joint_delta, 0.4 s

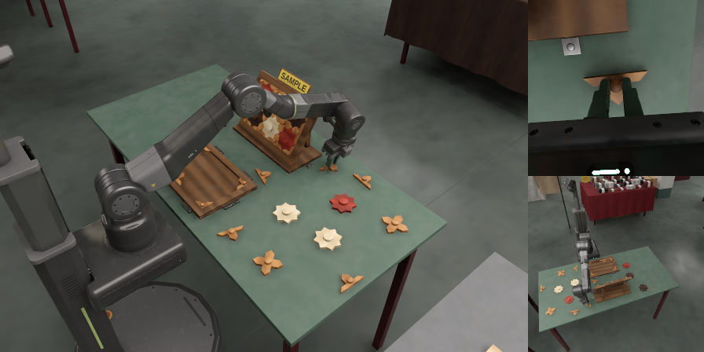R joints 11 69 34 13 79 -103, 757 -144 26, 0 23 -97, 100 0 0, 16. Torso joints 433. Base. Camera -176 -945 1061, 46 58 -67, 79 -62 0

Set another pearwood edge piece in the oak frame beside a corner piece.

R499498503500498501484 B500500500
